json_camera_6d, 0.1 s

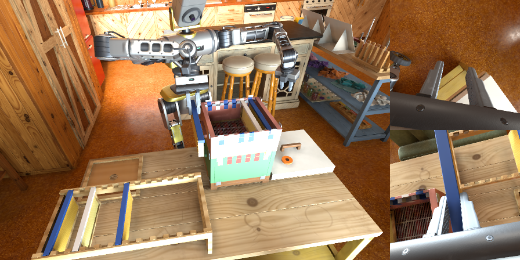R -3 -66 767, 10 99 9, -99 11 -8, 18. L 504 -236 1201, 28 57 77, 74 39 -55, 36. Base. Camera 821, -4 -79 -62
{"right": {"position": [-0.003, -0.066, 0.767], "rotation": [0.093, 0.081, -0.992, -0.990, 0.110, -0.084], "gripper": 0.018}, "left": {"position": [0.504, -0.236, 1.201], "rotation": [0.613, -0.724, 0.316, 0.740, 0.386, -0.552], "gripper": 0.036}, "base": [0.000, 0.000, 0.000]}

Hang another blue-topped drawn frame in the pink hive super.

{"right": {"position": [0.036, -0.098, 0.783], "rotation": [0.093, 0.080, -0.992, -0.990, 0.113, -0.084], "gripper": 0.000}, "left": {"position": [0.504, -0.236, 1.201], "rotation": [0.613, -0.724, 0.316, 0.740, 0.386, -0.552], "gripper": 0.036}, "base": [0.000, 0.000, 0.000]}
